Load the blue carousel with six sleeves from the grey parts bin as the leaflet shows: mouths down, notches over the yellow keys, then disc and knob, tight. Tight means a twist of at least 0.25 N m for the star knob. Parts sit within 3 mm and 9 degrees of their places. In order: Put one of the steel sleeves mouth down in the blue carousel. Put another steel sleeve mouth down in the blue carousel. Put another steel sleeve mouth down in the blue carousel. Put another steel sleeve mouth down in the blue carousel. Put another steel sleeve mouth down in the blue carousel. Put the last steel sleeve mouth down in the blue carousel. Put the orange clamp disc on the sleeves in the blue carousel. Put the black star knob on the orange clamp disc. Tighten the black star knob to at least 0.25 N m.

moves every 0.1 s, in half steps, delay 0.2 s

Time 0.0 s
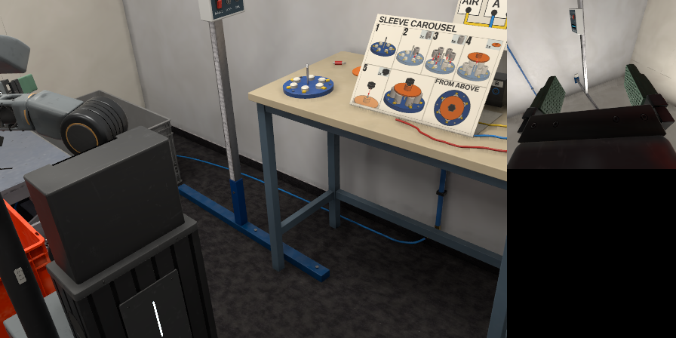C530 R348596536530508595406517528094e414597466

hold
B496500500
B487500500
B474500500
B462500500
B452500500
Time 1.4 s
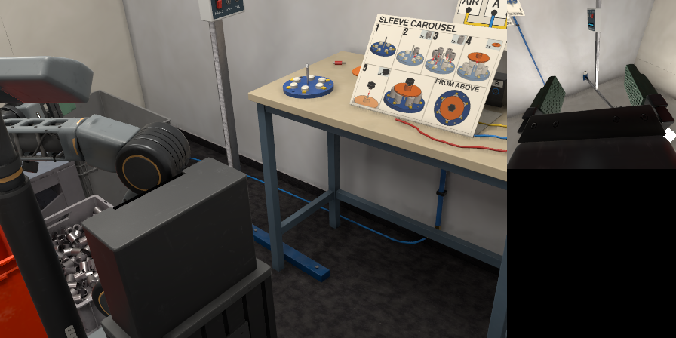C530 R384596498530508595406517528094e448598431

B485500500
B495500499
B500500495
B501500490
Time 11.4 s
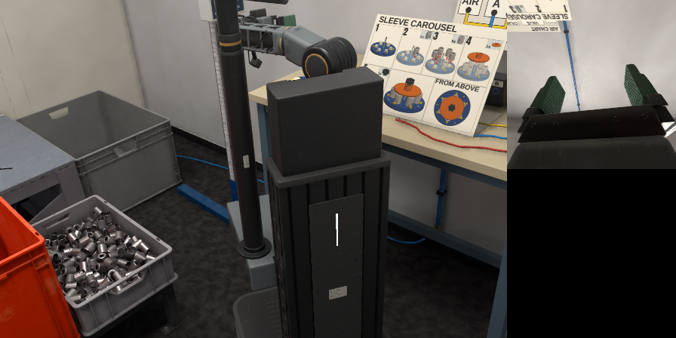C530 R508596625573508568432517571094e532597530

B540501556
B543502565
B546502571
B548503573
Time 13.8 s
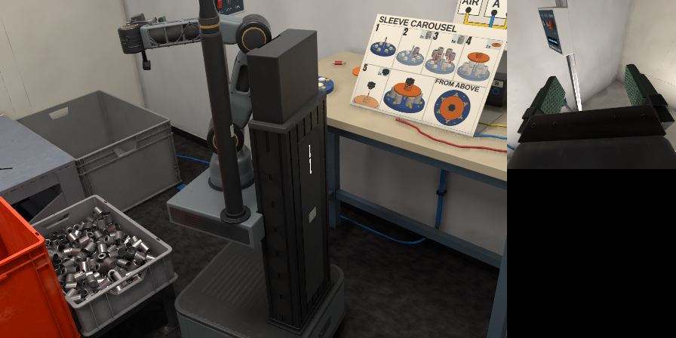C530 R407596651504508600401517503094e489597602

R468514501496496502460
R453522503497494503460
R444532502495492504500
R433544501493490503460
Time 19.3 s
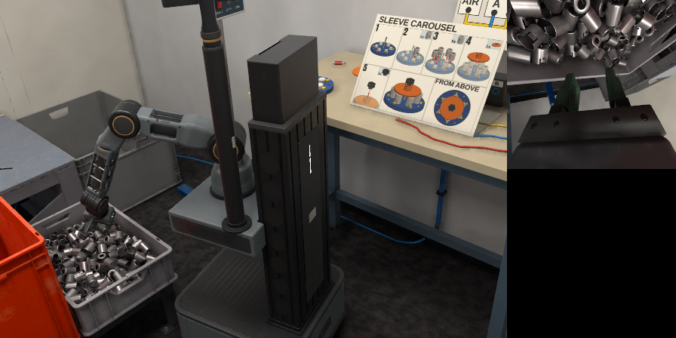C530 R332768631480584550404473507042e387654605

R502494428517446488500
R503494425518444490500
R504494424519444489500
R505494421519444489500
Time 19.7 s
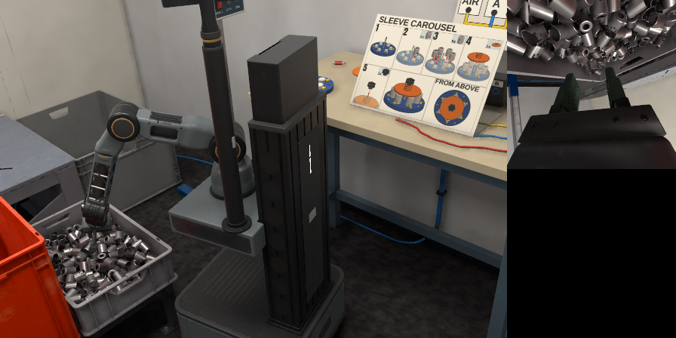C530 R331766616467580550407483466042e388652595

R511494419518444490500
R515494418516444491500
R516496417517444493500
R519496418517444495500
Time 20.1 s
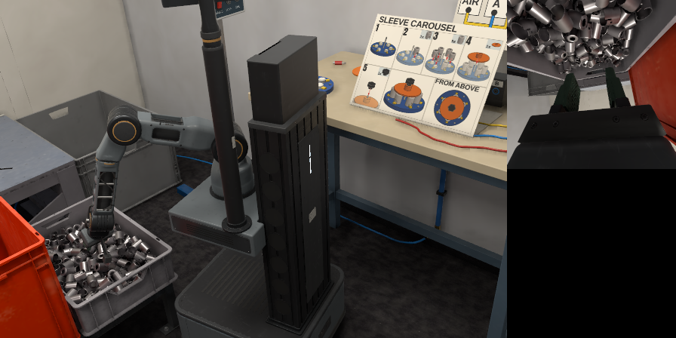C530 R333765598453576544430498428042e390650585

R521496423515448494500
R523498431513454494500
R520498441512460497500
R520498450510466498500
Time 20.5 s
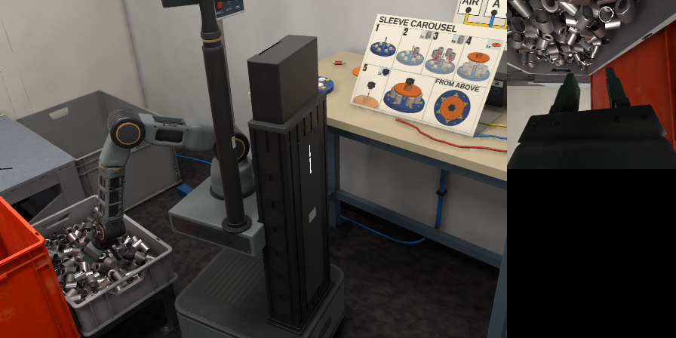C530 R336764582442574533462511408042e394648576

R518500462507474497500
R513500470506480498500
R506500484502488499500
hold
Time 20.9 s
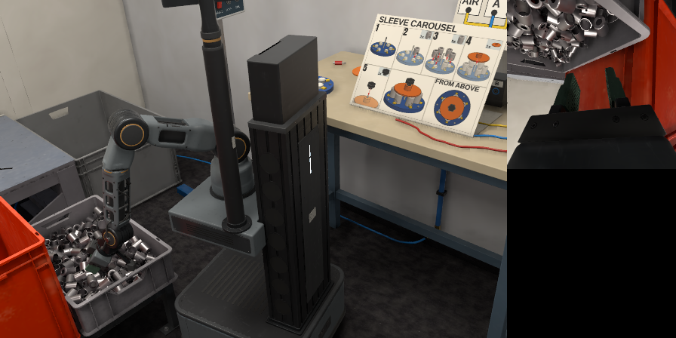C530 R341764569436574521492520402042e397647570

hold
hold
R497504512501500497500
R491512524501498493500
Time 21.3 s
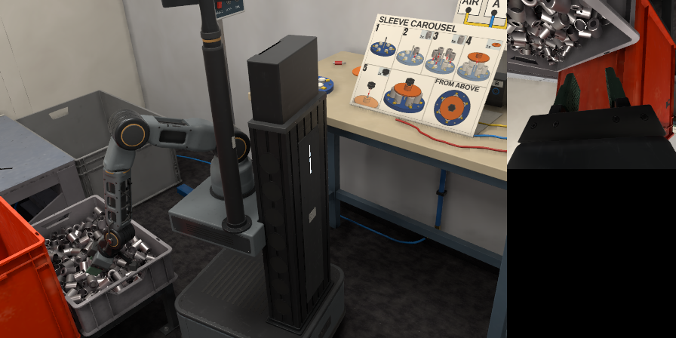C530 R342764567435574518498521402042e397646569

R485518535502496488500
R483520546503496486500
R483522557502494484500
R485528565501494482500
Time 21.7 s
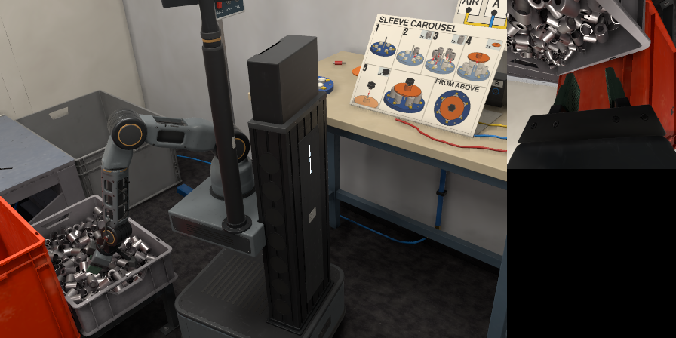C530 R339767573439578518501523403042e395647573

R485528572500492480500
R488526573500490480500
R492522567500492485500
R495520559499494487500
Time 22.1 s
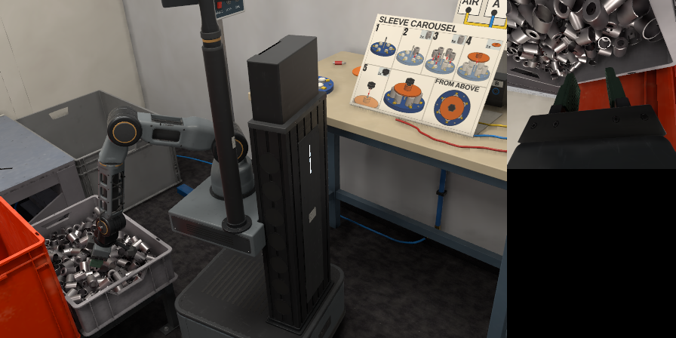C530 R336773588450585515510523403042e390650585

R498514546500494489500
R500510535499496492500
R501506517
hold
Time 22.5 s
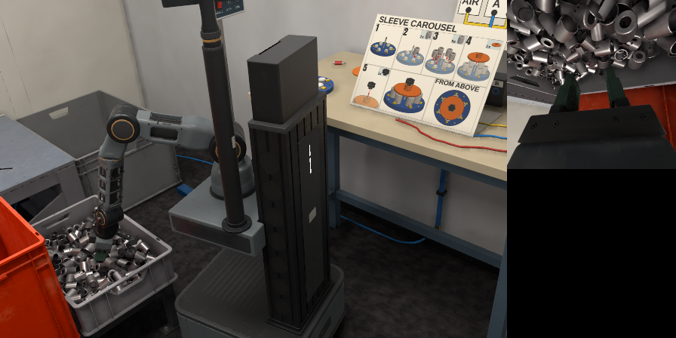C530 R335776599457589513516521404042e387653595

hold
R496502502495504498500
R491504504489508496500
R478500505482512495500
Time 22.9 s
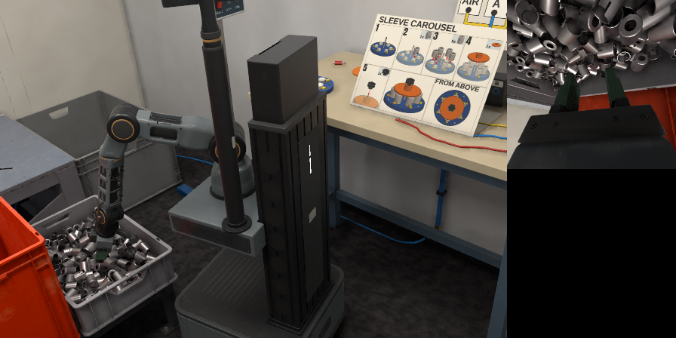C530 R335777601459590511517520403042e387653597

R468492507478516494500
R454476513472520497500
R442462516468524496500
R441456525464528492500
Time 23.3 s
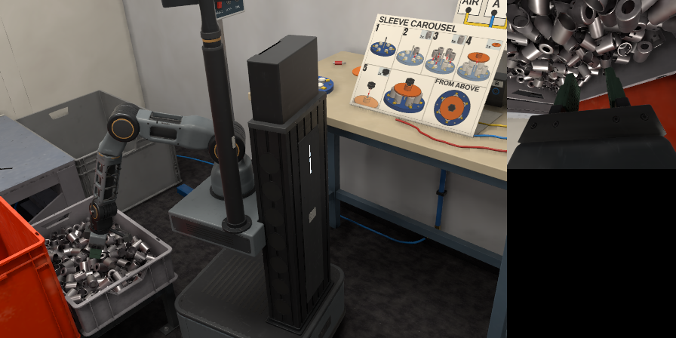C530 R330777603463593502507505400042e386655601

R449460533461530486500
R475490539460528478500
R507524536463526470500
R533548531465526465500
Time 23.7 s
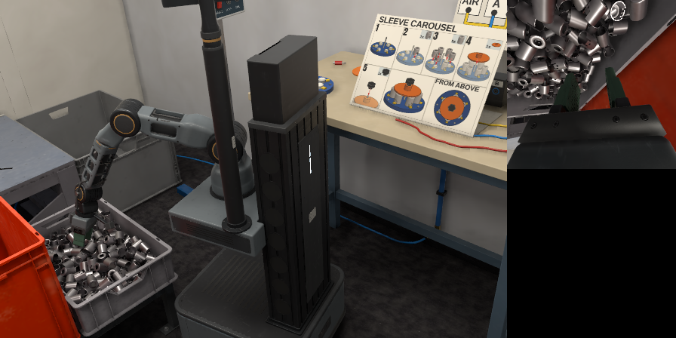C530 R318768609469593483485477404042e387655610

R549562527468522461500
R553562521473518464500
R551552517479516467500
R544536516484514472500
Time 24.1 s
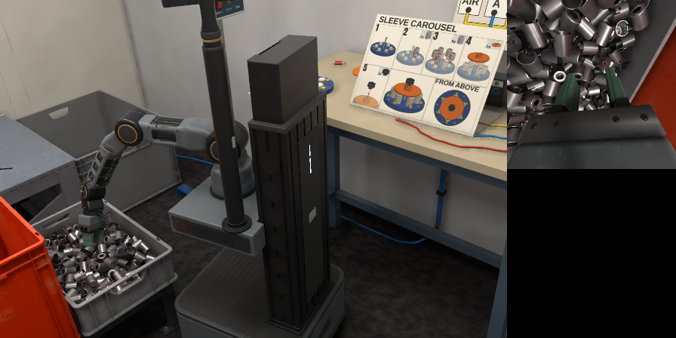C530 R326780616490592462459461417042e385668620

R535526515486512478500
R523512512488510483500
R514504512492508486500
R508502508
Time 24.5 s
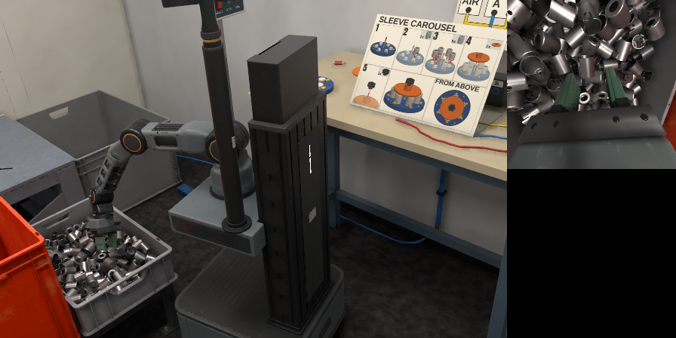C530 R335787619503587451443461427042e386679626

hold
hold
hold
R486498493501504506500
R470496485502508514500
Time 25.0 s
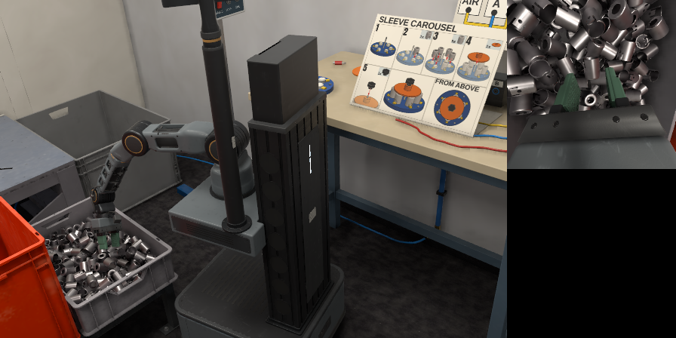C530 R336787621506586449440462430042e387682628

R456492478505510522500
R442488472507510527500
R430480463512514532500
R422474455518520536500
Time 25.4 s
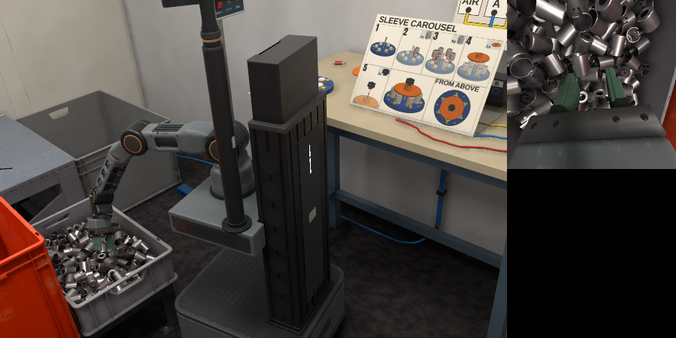C530 R330787618495587450440457432042e386680626

R424470450527524536500
R434476448534528533500
R458490457540532526500
R480504469545536518500
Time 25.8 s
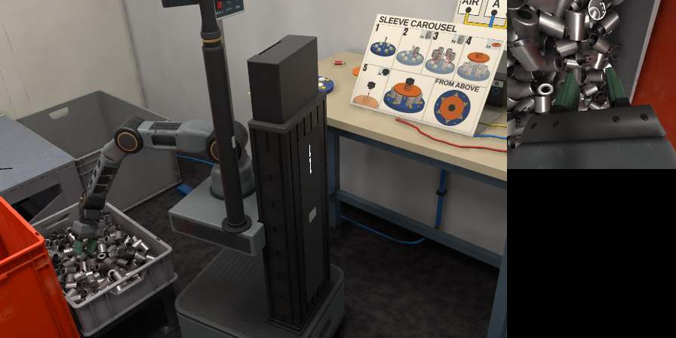C530 R314781608466587465443452434042e384672616

R496514480545536509500
R503520486545532503500
R514522487541530495500
R526520484536530489500
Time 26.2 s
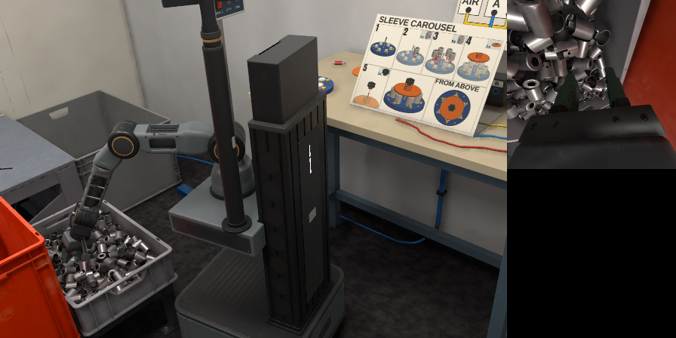C530 R308781601450586505432464436042e383670600

R539520483531524487500
R546520485525520483500
R544516490517514484500
R540514492512510486500
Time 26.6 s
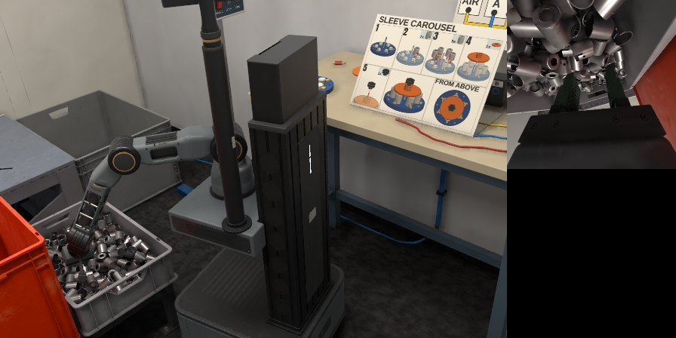C530 R314786598461584538417486445042e384677588

R524508496508506492500
hold
hold
hold
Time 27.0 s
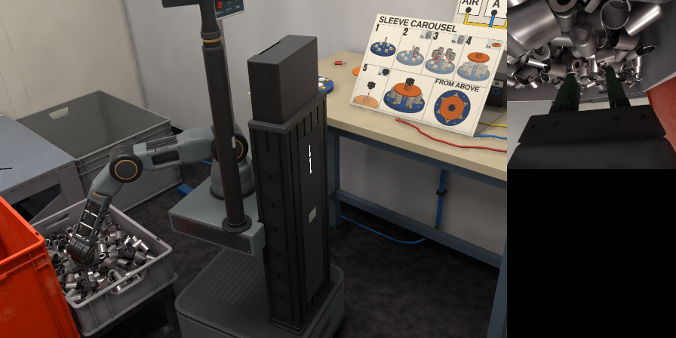C530 R322789596473582549412500452042e385680583

R499512498503498497500
R499524498505498491500
R499532498506498489500
R499534498507498491500
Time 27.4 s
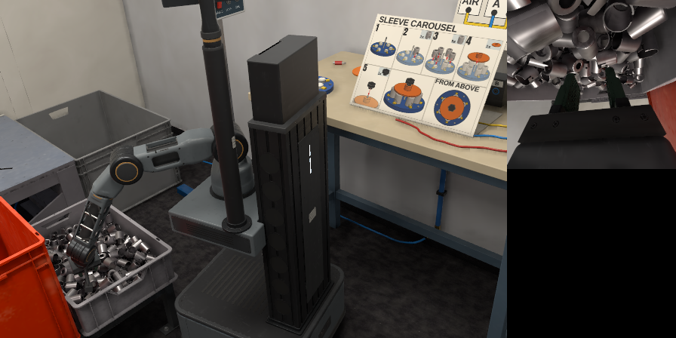C530 R322791595474582551413503451042e385681583

R502536499508498492500
R502534499506498493500
R503530501
R503528501
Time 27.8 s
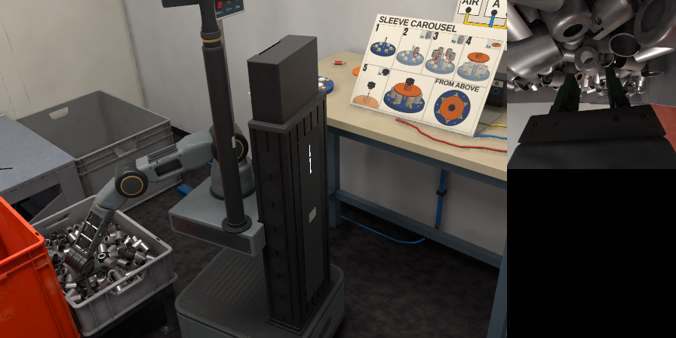C530 R322797595479581554414511451042e386693582

R501522502
R501516502
hold
R504510505
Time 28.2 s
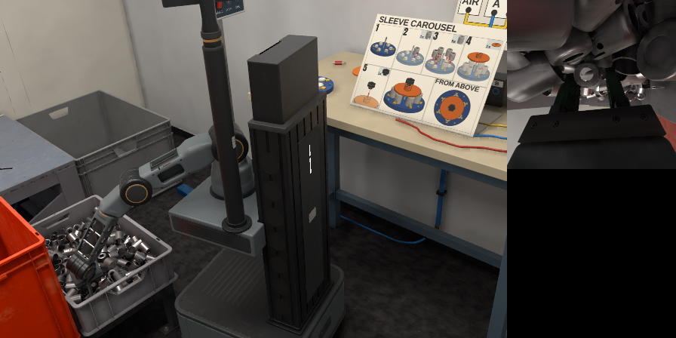C530 R322803595480581555414512450042e388701583

R505510507
hold
R505510507503500497460
R505510507503500497460
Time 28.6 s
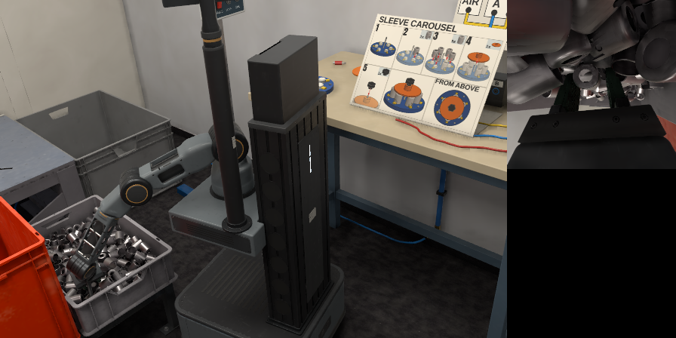C530 R322803595479581554414511450042e388701583

R505510507501500497460
hold
hold
hold
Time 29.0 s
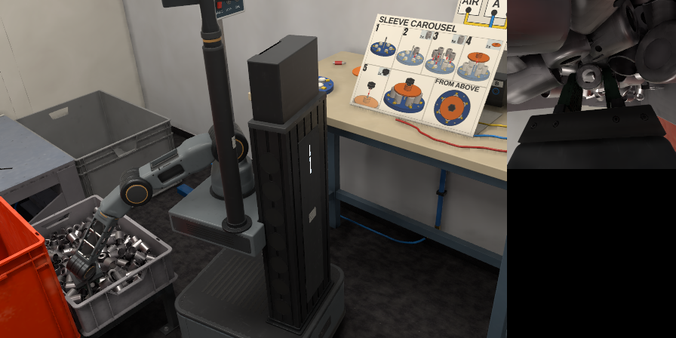C530 R322804595479581554414512450033e388701583

R506506504
R506500504
R503492503
R500480500
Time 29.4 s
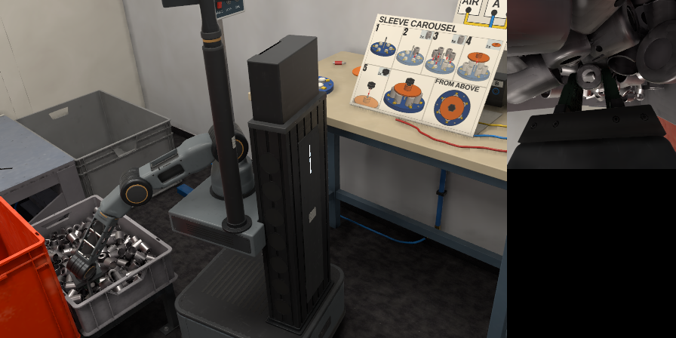C530 R322803595479581554414512450033e388701583

R497468497
R497462497
R495460498
R495458498
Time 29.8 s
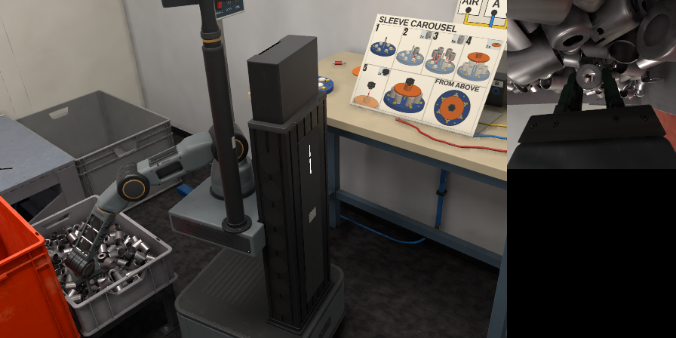C530 R322799595480581555414513450033e387696582

R495460498
R495464498
R497470497
R499484498
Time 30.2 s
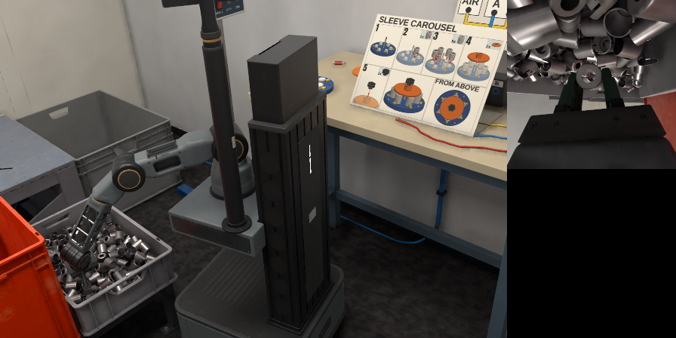C530 R321790595480581555414513450033e385687582

hold
R501500502
hold
R500496500
R498482501
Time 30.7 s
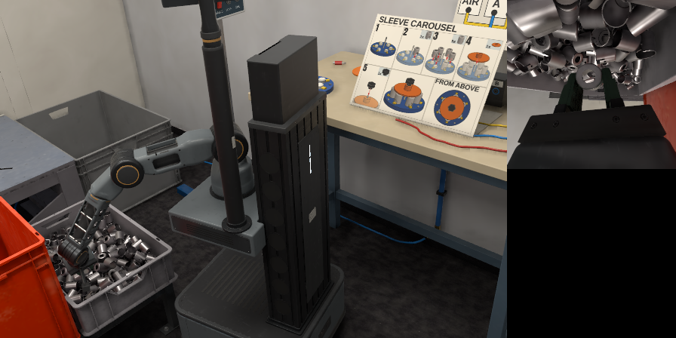C530 R320787594480581555414513450033e385683582

R499466503500502500500
R498452512500504500500
R497442523498508501500
R494432537498512501500
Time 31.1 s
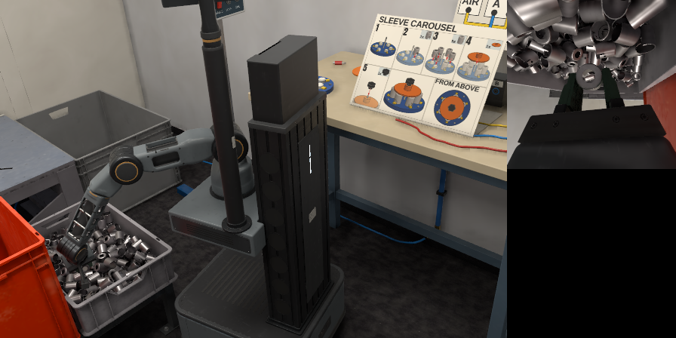C530 R320783595480581555414513450033e385679582

R493422551499516503500
R493416566495522504500
R496410576495524504500
R501408582495526504500
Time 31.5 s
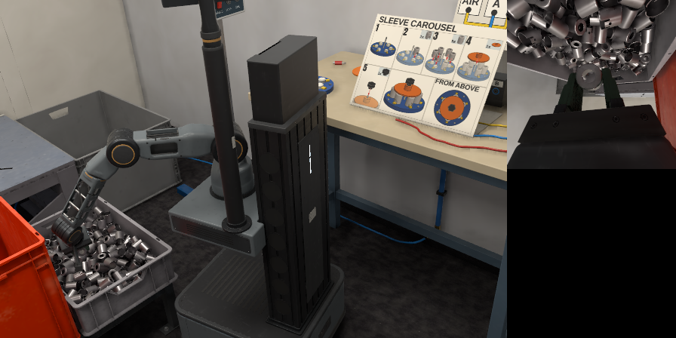C530 R319768603484582555410511458033e385666587

R506408585493528505500
R512408588494528507500
R516410589494528507500
R523414588494528507500
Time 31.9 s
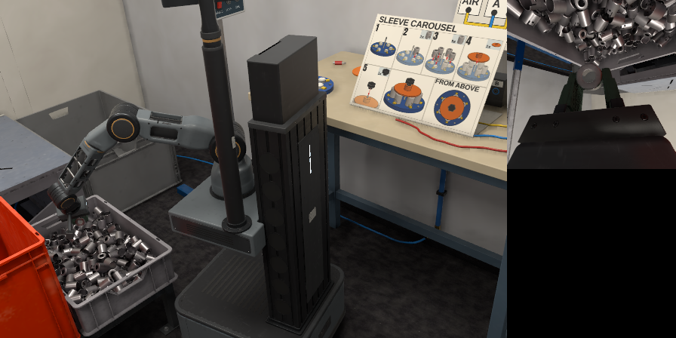C530 R320748621491584554403505476033e388651598

R527414588494528507500
R533414586494528507500
R538418584494528507500
R547418584494528507500
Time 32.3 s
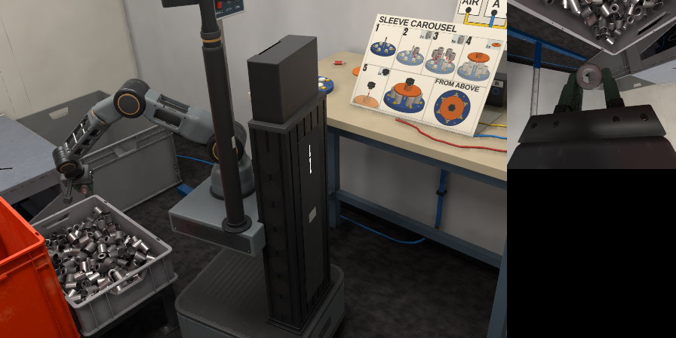C530 R325728641498586551400499497033e395637608

R552418585492528508500
R556422580492528508500
R561424576493528509500
R568424573493528509500
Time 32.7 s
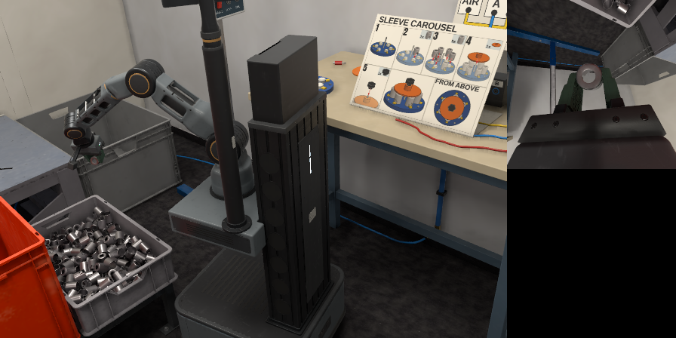C530 R334712657502588547402494516033e406625617

R574426571493528509500
R579430566493530509500
R584432564493530509500
R588434558494528511500
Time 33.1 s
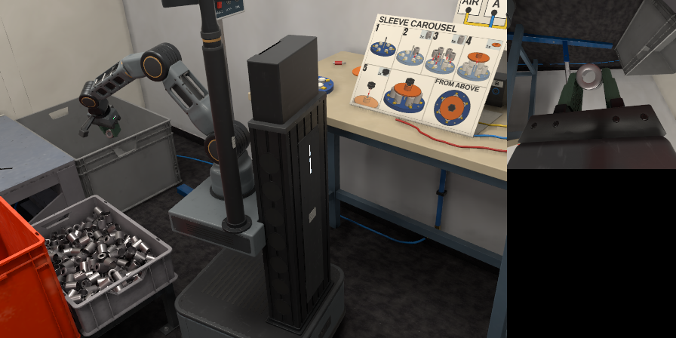C530 R350693676505592540409487540033e419616622

R593434554492530512500
R599438549492530512500
R602442545492530512500
R606444539492532512500
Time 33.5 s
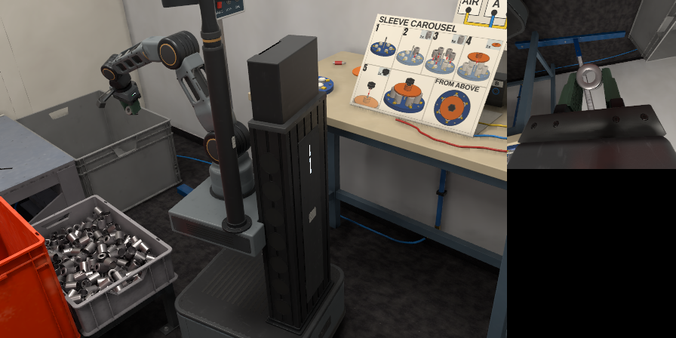C530 R370678689505594533422482560033e433609623

R607448532492532512500
R611452526492532512500
R614456523492532512500
R618460517491534515500
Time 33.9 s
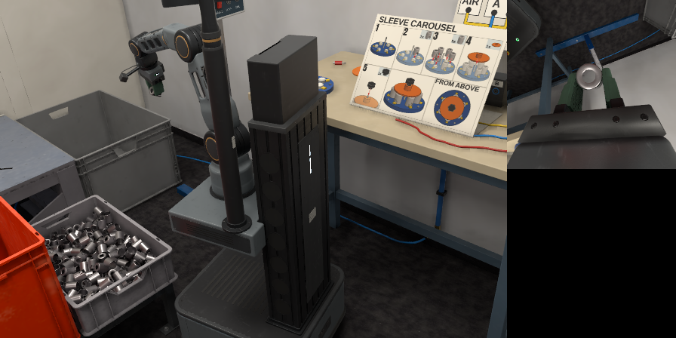C530 R394665697502596527441480578033e446604619

R620462511492534517500
R622468504492536517500
R620472501489538516500
R622476495490538517500
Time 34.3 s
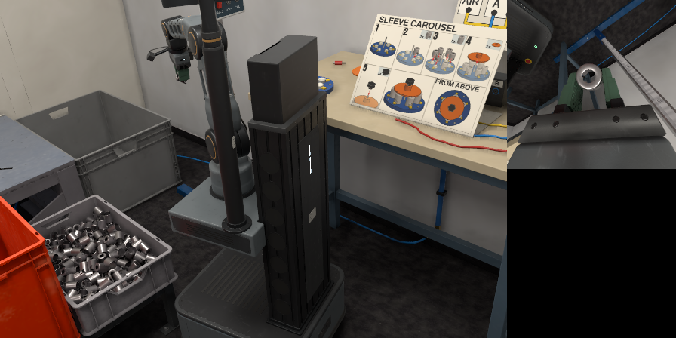C530 R421656701496598521465479591033e456601613

R622482491491538519500
R623486486490540522500
R622488485491540524500
R621490478493540525500
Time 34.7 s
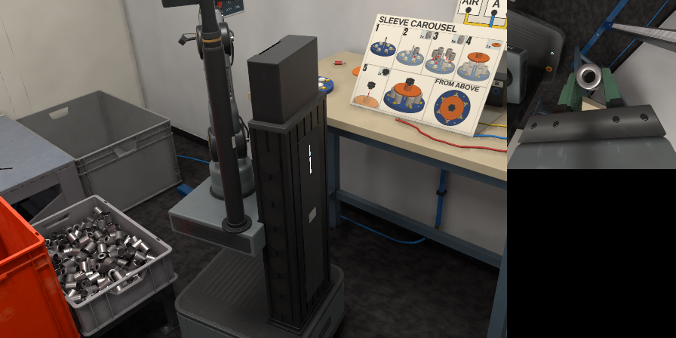C530 R448651699487598516496483598033e461601607

R622490474495542528500
R620490470497542529500
R618492467501540528500
R614492462506540528500
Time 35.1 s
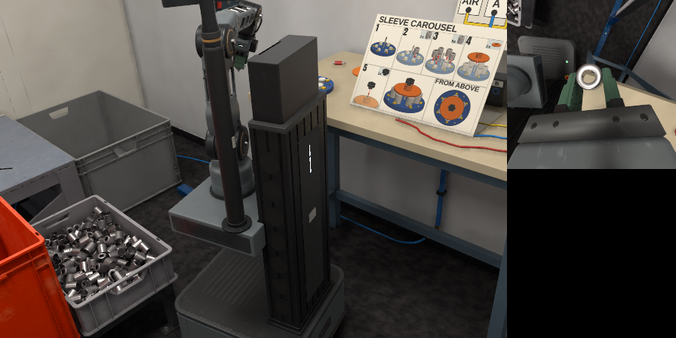C530 R475648694471594518530491595033e462601605

R610490457509540527500
R602492454510538524500
R591496454511536521500
R576500459512530517500
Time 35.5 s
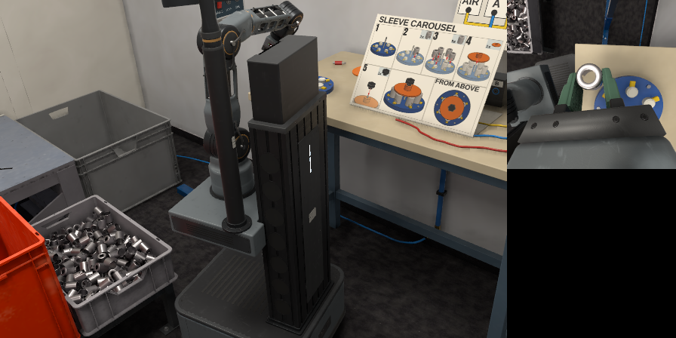C530 R500646685459585533559497581033e464601605

R562502462510526513500
R550504470509522511500
R536506478508516508500
R519506488503508503500
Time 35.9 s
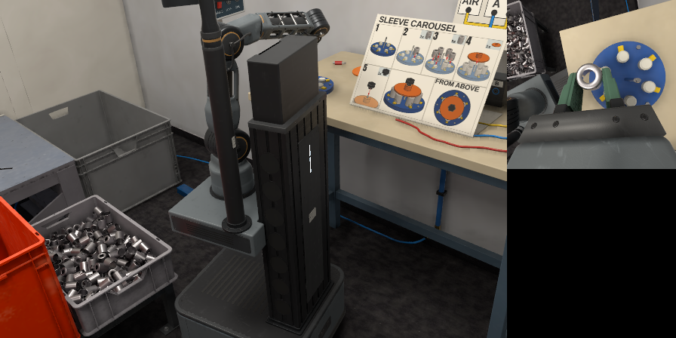C530 R517645675458575551577499564033e467601605

hold
hold
hold
R492506512500504500500
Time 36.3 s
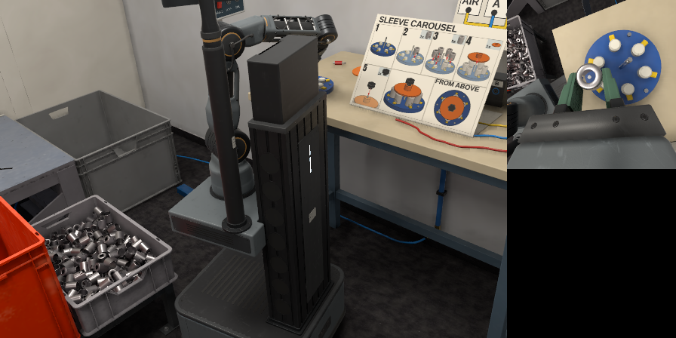C530 R522646672460572556581500558033e468601605

R480512524500506500500
R469518533500508500500
R458524540500512500500
R445528545499516498500
